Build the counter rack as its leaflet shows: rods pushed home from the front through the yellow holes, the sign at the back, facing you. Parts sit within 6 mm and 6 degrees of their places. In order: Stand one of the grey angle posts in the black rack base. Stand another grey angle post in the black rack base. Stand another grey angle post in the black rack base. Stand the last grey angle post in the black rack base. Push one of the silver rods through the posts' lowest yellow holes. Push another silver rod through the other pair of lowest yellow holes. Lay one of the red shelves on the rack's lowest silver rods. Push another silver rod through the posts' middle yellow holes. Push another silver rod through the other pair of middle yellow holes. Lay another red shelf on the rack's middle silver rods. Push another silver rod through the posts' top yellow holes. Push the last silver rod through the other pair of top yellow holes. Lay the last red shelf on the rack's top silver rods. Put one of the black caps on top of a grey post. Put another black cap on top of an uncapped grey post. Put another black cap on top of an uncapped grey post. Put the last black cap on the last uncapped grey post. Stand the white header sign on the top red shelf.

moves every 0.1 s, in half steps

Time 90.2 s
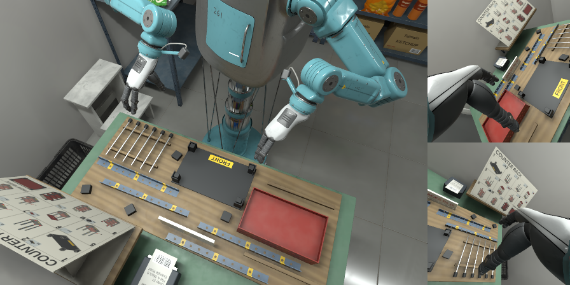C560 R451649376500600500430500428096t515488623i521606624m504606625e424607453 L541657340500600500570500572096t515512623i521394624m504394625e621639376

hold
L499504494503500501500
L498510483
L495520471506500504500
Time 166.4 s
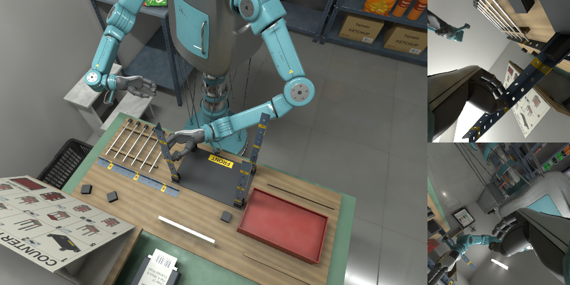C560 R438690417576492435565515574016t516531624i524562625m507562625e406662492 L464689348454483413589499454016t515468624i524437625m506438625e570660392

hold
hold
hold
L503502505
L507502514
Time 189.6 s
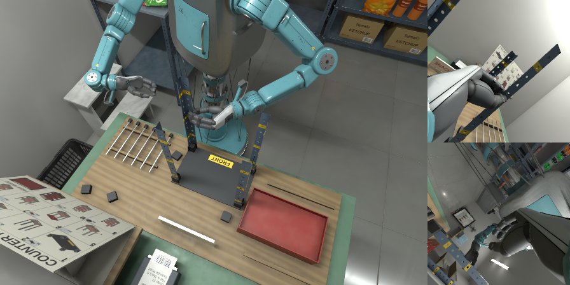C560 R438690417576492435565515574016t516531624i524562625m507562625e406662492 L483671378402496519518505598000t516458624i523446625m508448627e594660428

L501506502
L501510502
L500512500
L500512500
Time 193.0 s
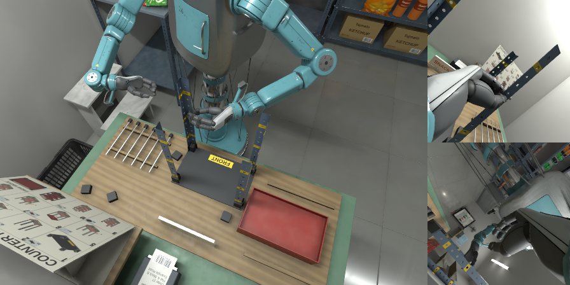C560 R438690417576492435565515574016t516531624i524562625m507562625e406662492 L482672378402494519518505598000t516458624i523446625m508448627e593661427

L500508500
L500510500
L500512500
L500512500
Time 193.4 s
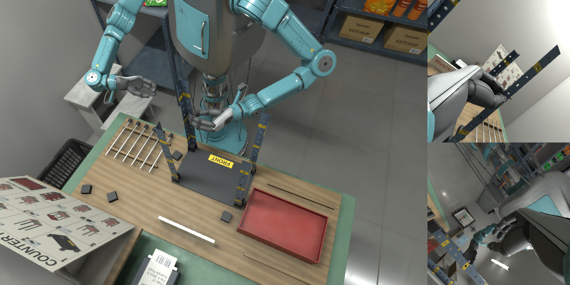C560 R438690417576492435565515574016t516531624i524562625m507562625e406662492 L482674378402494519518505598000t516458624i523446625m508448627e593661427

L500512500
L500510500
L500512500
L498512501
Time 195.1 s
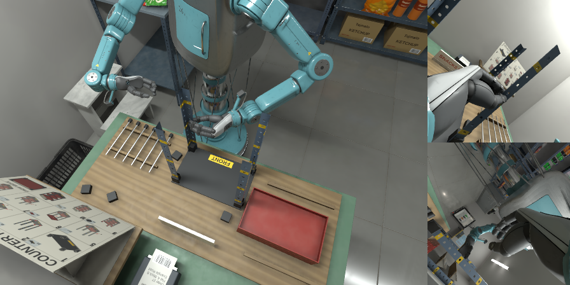C560 R438690417576492435565516574016t516531624i524562625m507562625e406662492 L482682377402494519518506598000t516458624i523446625m508448627e591663425

R485492505494506501500
R470488513489514501500
R460482518486520503500
R450472525482524504500
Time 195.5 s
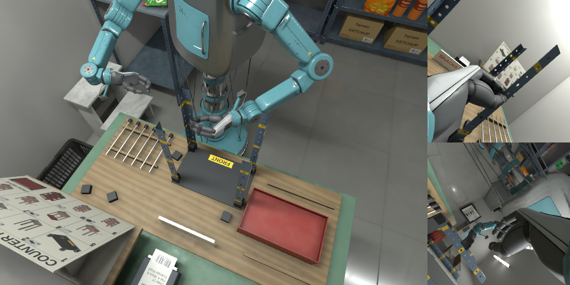C560 R431686420568488428572523565016t516531624i524562625m507562625e401664501 L482682377402494519518506598000t516458624i523446625m508448627e591663425

R444462530478530505500
R444456535478532505500
R449454537479532504500
R460456531482530504500
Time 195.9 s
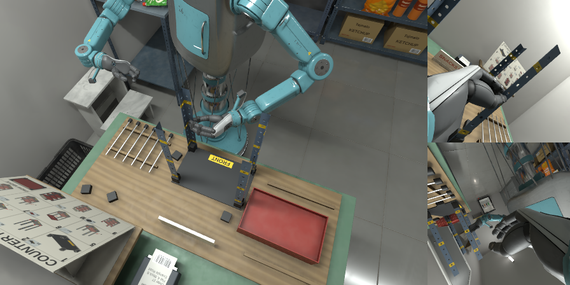C560 R419677426551478417584534542016t516531624i524562625m507562625e395665520 L482682378402494519518506598000t517458624i523446625m508448627e591663425

R469462527486526503500 L500502500
R479474520489518501500
R486484512494510501500
hold
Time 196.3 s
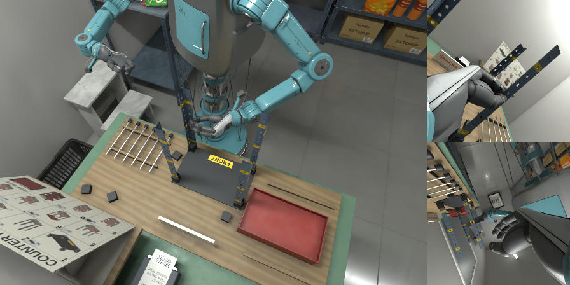C560 R415671430541473413588538530016t516531624i524562625m507562625e394665532 L482682378402494519518506598000t517458624i523446625m508448627e591663425

hold
R500500500
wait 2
Lt501489496i499505498m499506497
Lt500499500i500501500m500501500
Lt500501500i500499500m500499500
Lt500501500i500498500m500498500
Lt500501499m500498499
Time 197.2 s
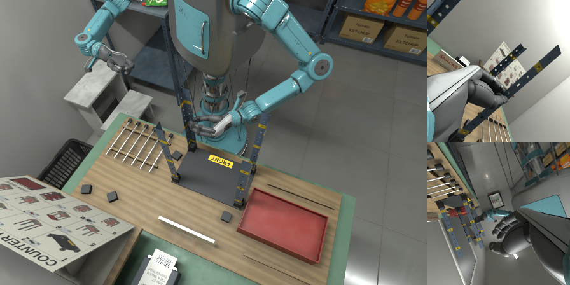C560 R415671430541473413588538530016t516531624i524562625m507562625e394665532 L482683378402494519518506598000t517460624i524445625m508446627e591663425

Lt500502500i500497500m500497500
Lt499510500i500492500m499489499
Lt498513500i500490500m499488499
Lt499509500i500493500m499491499
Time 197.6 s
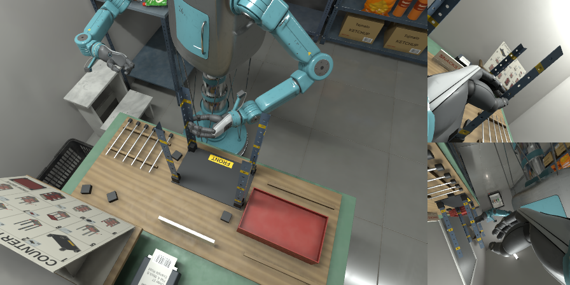C560 R415671430541473413588538530016t516531624i524562625m507562625e394665532 L482683378402494519518506598016t516468624i524437625m507437626e591663425

Lt499504500m499497499
hold
hold
hold
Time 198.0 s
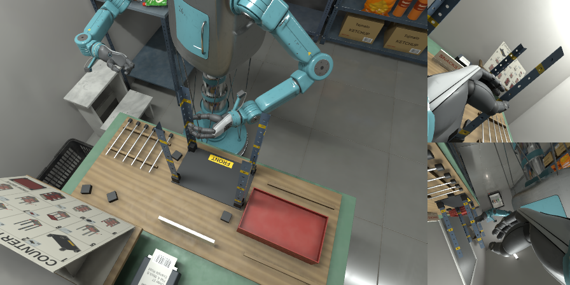C560 R415671430541473413588538530016t516531624i524562625m507562625e394665532 L482682378402494519518506598023t515472624i524434625m506434625e591663425

hold
hold
hold
L504500500
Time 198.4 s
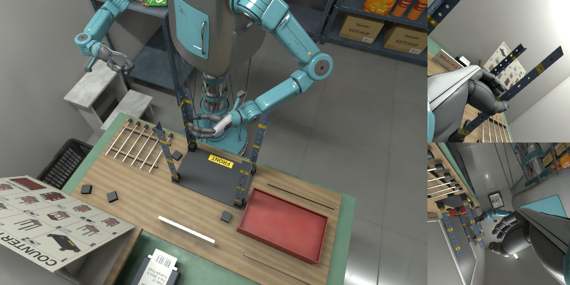C560 R415671430541473413588538530016t516531624i524562625m507562625e394665532 L482682378402494519518506598023t515472624i524434625m506434625e591663425

L514500497
L530502494
L548504489
L554506491504500503500
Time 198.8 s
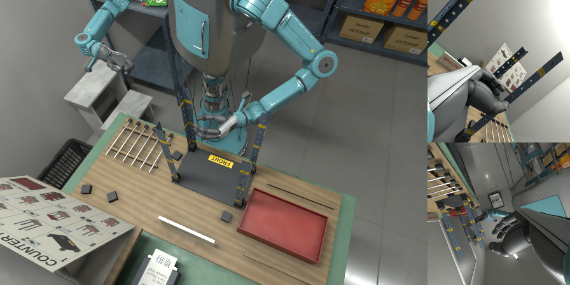C560 R415671430541473413588538530016t516531624i524562625m507562625e394665532 L488683376402494519518506598023t515472624i524434625m506434625e594659424

L547508495512500505500
L534510501521500510500
L521512507529500512500
L512514514532502515500
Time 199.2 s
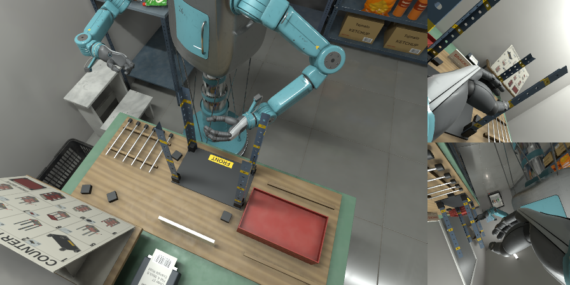C560 R415671430541473413588538530016t516531624i524562625m507562625e394665532 L496685376403485517518493598023t515472624i524434625m506434625e597654423

L502514517535502516500
L496514518536502518500
L492514520536502518500
L488514521537502515500
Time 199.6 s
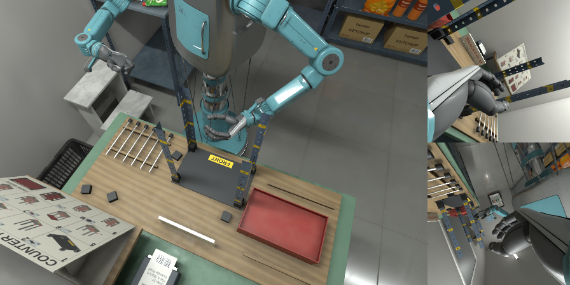C560 R415671430541473413588538530016t516531624i524562625m507562625e394665532 L496687380406469513522471593023t515472624i524434625m506434625e596655423

L487514522537504515500
L485514523537504515500
L485514523535502516500
L482512522535502516500
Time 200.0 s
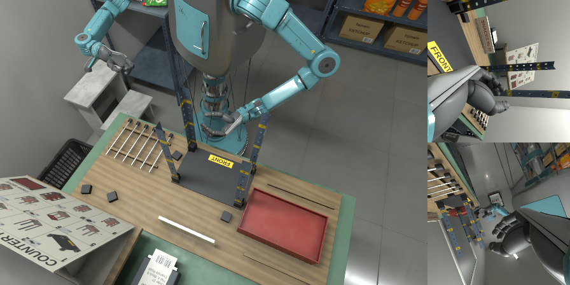C560 R415671430541473413588538530016t516531624i524562625m507562625e394665532 L493689385411455504529451582023t515472624i524434625m506434625e595658424

L482512522536504513500
L481512521536504513500
L479512521537504515500
L479510520537502515500
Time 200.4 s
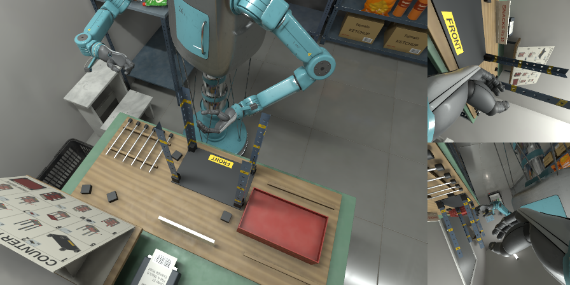C560 R415671430541473413588538530016t516531624i524562625m507562625e394665532 L489692389416446493537435566023t515472624i524434625m506434625e593661425

L478510518537502515500
L474510515536504513500
L473510513534504514500
L474510511537504515500
